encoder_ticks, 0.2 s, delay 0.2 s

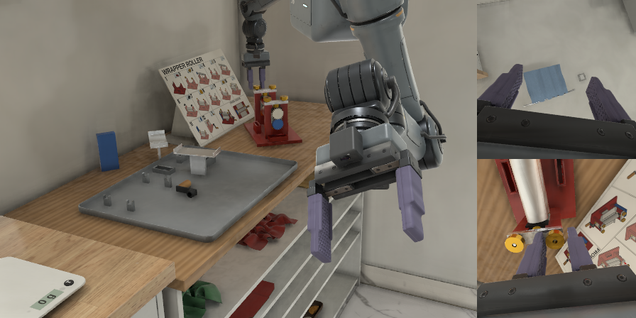R joints 125 110 -140 48 -71 3 116, 89 -815 1014, 0 0 -100, 99 13 0, 33. L joints -20 0 66 134 0 -70 -10, 161 702 1208, 19 82 -54, -77 47 44, 94. Torso joints 626. Base. Camera 331 1212 1499, -8 -93 -35, -99 10 -4
3469,3298,459,2591,1246,2078,3367,33,1820,2046,2800,3573,2048,1252,1937,94,626,0,0,2048

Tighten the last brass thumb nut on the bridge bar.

3337,3267,461,2639,1321,2174,2896,33,1821,2046,2800,3573,2047,1251,1937,94,626,0,0,2048
